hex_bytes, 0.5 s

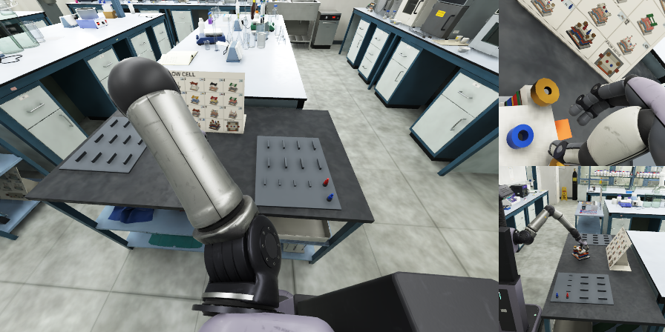R -212 501 541, -3 100 1, 32 0 95, 30, tips 16 17 105, 20 60 105, 5 60 105, -8 34 55. Base. Head -86 49. Camera 604, 0 75 66, 100 0 0

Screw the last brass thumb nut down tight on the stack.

6FA7428087EE807808ADE7E97E8802800800800800800800800800800800800800800800
